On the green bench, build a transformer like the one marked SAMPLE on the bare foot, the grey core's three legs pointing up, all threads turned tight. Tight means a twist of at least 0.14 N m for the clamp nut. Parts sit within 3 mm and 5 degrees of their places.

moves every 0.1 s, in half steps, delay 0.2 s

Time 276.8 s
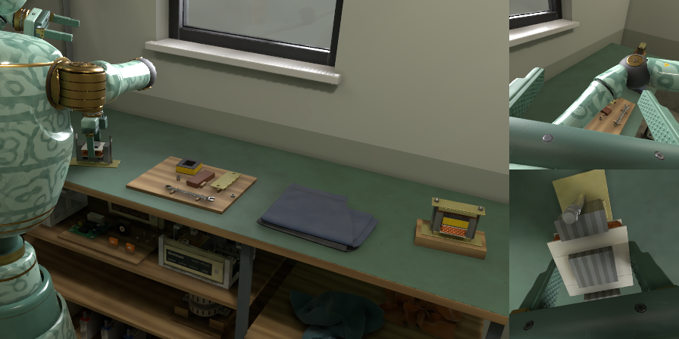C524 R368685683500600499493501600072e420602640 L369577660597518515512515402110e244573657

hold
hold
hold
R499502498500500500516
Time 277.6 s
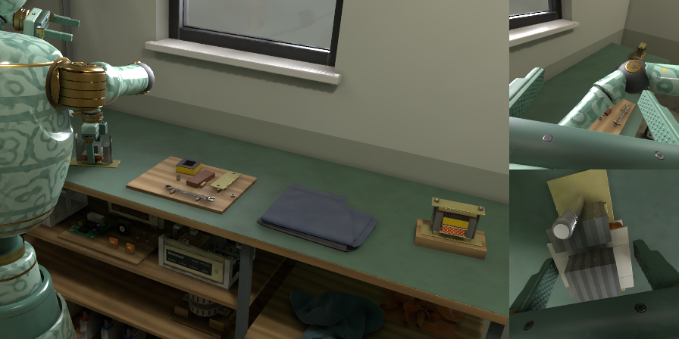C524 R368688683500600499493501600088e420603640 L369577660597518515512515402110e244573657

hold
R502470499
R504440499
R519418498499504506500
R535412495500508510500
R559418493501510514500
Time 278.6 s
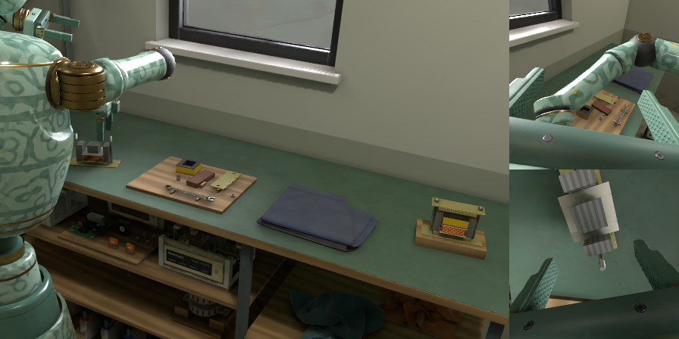C524 R380666682491600501500499600092e438590635 L369577660597518515512515402110e244573657

R608500487500510513500
R608502487500510513500
R606500488501510514500
R606500488503510513500
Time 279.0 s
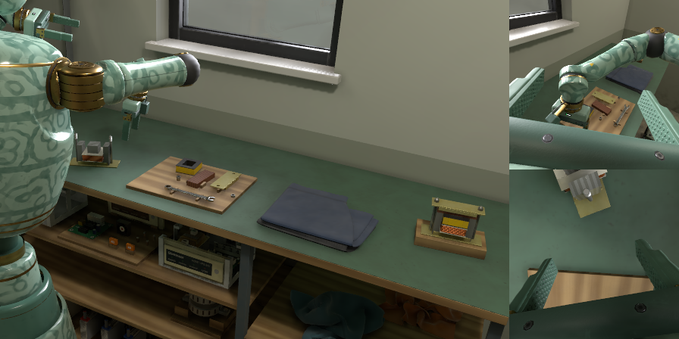C524 R405664680479598503508499600092e459591619 L369577660597518515512515402110e244573657

R606500488502510512500
R606500488500510513500
R606500488500510513500
R606502488502510512500
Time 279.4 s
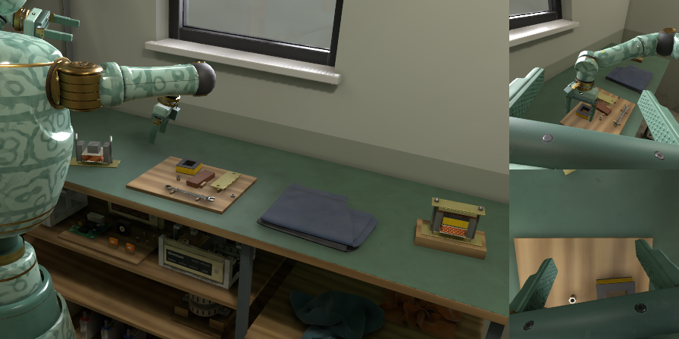C524 R428664679470595506515499599092e469593607 L369577659597518515512515402110e244573657

R602504489503510513500
R583520494502508512500
R559540496502506509500
R523546502
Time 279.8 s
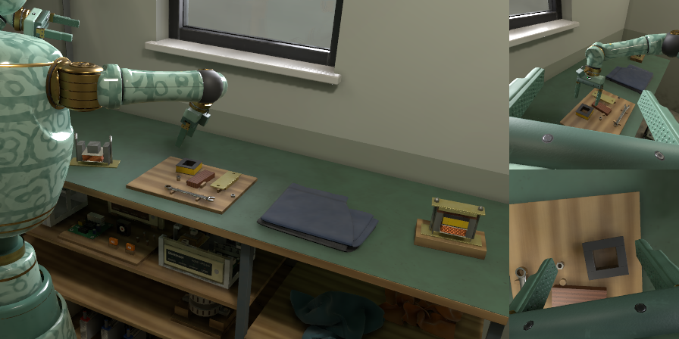C524 R450665677461592510523499597092e472596601 L369577659597518515512515402110e244573657

R497540503500502500500
R488524502
hold
hold
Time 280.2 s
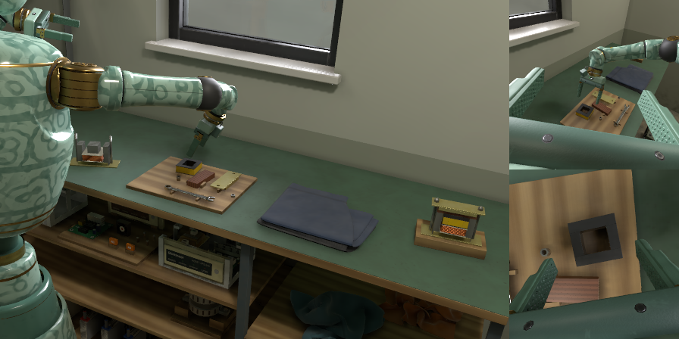C524 R454674678458590510525500597092e471600602 L369577660597518515512515402110e244573657

R500498500
R498502501500500500496
R494520502
R490542503
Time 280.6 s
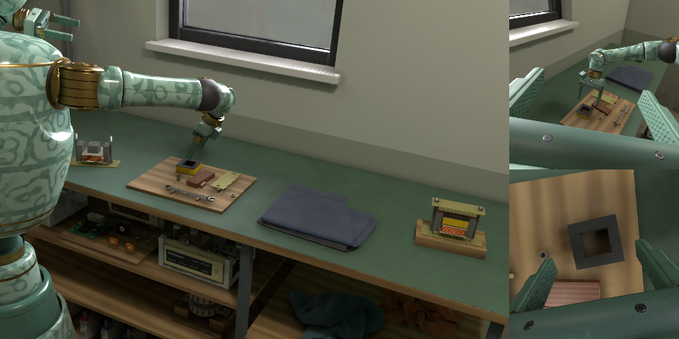C524 R453674678458590511525500597092e470601603 L369577659597518515512515402110e244573657

R487554503
R485552504
R484542505
R485532504
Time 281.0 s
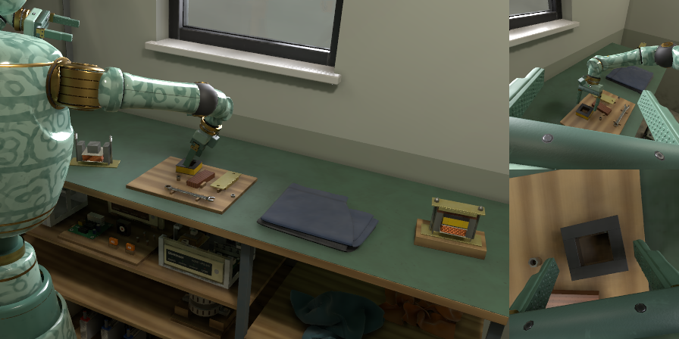C524 R451683679458590510525500597088e468605605 L369577660597518515512515402110e244573657

R491518502
hold
hold
R500498497500500500460
